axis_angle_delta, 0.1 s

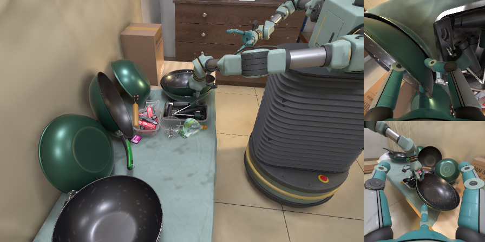R 419 -261 308, 71 71 -7, 64 -68 -35, 142, tips 0 -82 147, 71 41 147, -71 41 147. L 626 -47 111, 16 -42 -89, -32 83 -45, 0, tips 0 9 145, 4 -5 141, -5 -5 142. Camera 565 949 763, 10 -75 -65, -99 -13 0

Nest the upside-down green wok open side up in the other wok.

right position: 0.0 0.0 0.0; rotation: -0.95 -0.32 0.05 0.1
left position: -0.1 -0.1 -0.1; rotation: 0.11 0.09 -0.99 0.5; thumb: 0.0 -0.3 -0.2; index: -0.3 0.2 -0.2; middle: 0.3 0.2 -0.2
